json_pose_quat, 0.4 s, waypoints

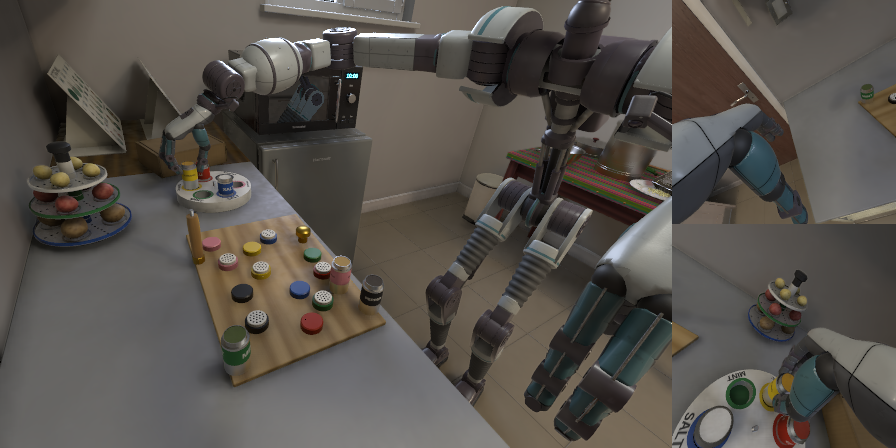R 789 -604 916, 1 0 -100, 99 -17 1, 32, tips 22 33 153, 30 86 155, 5 85 154. L 722 318 1081, 0 0 -100, -100 0 0, 119, tips 22 14 152, 30 -130 154, 6 -130 154. Base. Camera 1030 312 1311, -56 -63 -53, -78 61 10
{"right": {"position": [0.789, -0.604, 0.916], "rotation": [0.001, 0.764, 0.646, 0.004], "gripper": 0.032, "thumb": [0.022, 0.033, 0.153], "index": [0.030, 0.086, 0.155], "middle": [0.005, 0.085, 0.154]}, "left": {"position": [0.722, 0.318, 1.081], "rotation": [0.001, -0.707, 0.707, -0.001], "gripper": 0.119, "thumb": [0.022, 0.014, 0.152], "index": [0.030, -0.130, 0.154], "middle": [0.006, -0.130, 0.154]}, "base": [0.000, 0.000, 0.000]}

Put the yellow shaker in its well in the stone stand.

{"right": {"position": [0.788, -0.604, 0.911], "rotation": [0.001, 0.761, 0.648, -0.002], "gripper": 0.018, "thumb": [0.024, 0.059, 0.145], "index": [0.029, 0.065, 0.149], "middle": [0.006, 0.078, 0.152]}, "left": {"position": [0.721, 0.318, 1.079], "rotation": [0.000, -0.707, 0.707, 0.000]}, "base": [0.000, -0.001, 0.000]}
